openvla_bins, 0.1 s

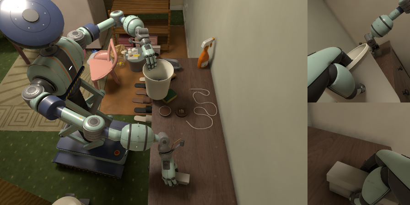R 112 371 985, 37 63 68, -17 77 -61, 27, tips 16 25 124, 21 68 125, 4 68 125, -13 67 121. L -24 -209 1205, 16 88 45, -29 -39 88, 0, tips 15 -40 123, 21 -57 124, 4 -50 124, -13 -51 121. Camera 1043, -3 -60 -80

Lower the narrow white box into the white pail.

128 123 121 128 128 128 33 128 128 128 128 128 128 128 128 128 128 128 128 128 128 128 128 128 128 0 128 128 128 128 128 128 128 128 128 128 128 128
